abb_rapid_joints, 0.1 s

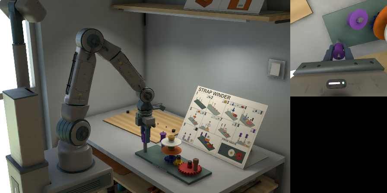R joints -11 11 -23 134 7 37 -8, 394 -63 82, 0 0 -100, -18 -98 0, 30. Torso joints 486. Base. Camera -577 -1307 793, 59 75 -30, 79 -62 -1
MoveAbsJ [-10.7,10.6,-23.1,133.8,7.0,36.6,-7.6], vmax, fine, tool0;
g_MoveTo 29.8;
Set_torso [485.9];
Set_base [0.0,0.0,0.0];

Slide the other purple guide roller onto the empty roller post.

MoveAbsJ [-10.7,10.8,-23.1,133.7,7.1,36.8,-7.7], vmax, fine, tool0;
g_MoveTo 25.1;
Set_base [0.1,0.0,0.0];
